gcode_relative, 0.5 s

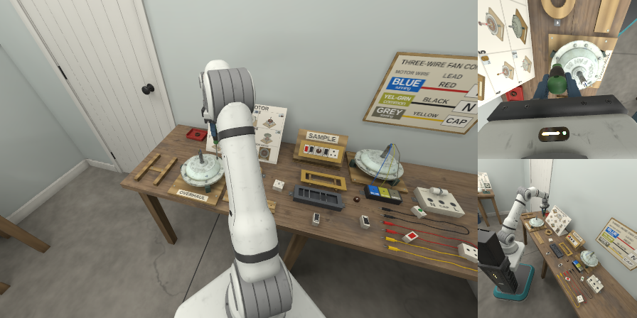R 642 -215 220, 0 0 -100, -73 68 0, 31. Base. Head -35 43. Camera -10 103 706, 60 -42 -68, -57 -82 0

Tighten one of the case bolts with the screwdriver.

G91 G1 X0.0 Y0.1 Z5.9 A0.2 B0.4 C0.8 S21.7
